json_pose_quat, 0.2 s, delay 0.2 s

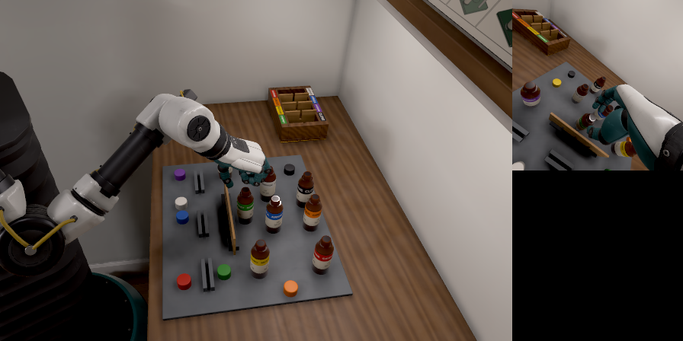R 470 -353 132, 3 10 -99, 96 -28 1, 36, tips 15 21 124, 24 72 125, 6 72 125, -10 40 66, -21 39 60. Base. Camera 123 -887 735, 43 60 -67, 83 -56 3
{"arm": {"position": [0.470, -0.353, 0.132], "rotation": [0.028, -0.798, -0.601, -0.042], "gripper": 0.036, "thumb": [0.015, 0.021, 0.124], "index": [0.024, 0.072, 0.125], "middle": [0.006, 0.072, 0.125], "ring": [-0.010, 0.040, 0.066], "little": [-0.021, 0.039, 0.060]}, "base": [0.000, 0.000, 0.000]}

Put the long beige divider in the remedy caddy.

{"arm": {"position": [0.430, -0.370, 0.130], "rotation": [0.046, -0.840, -0.535, -0.075], "thumb": [0.015, 0.021, 0.125], "middle": [0.007, 0.073, 0.125], "little": [-0.022, 0.039, 0.059]}}
